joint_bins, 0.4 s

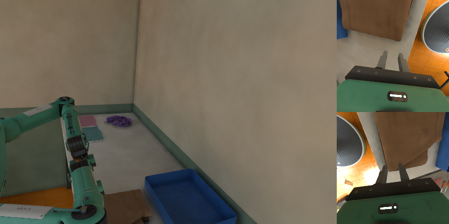R joints 102 36 -103 127 -101 80 2, 478 -108 149, 25 1 -97, 97 0 25, 32. L joints 101 38 -102 128 79 -81 0, 478 114 149, 25 0 -97, -97 2 -25, 32. Torso joints 593. Base. Camera 350 -950 889, 42 85 -32, 91 -41 11

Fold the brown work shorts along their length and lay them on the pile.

128 129 128 128 128 128 128 75 128 127 128 128 128 128 128 74 128 132 208 128
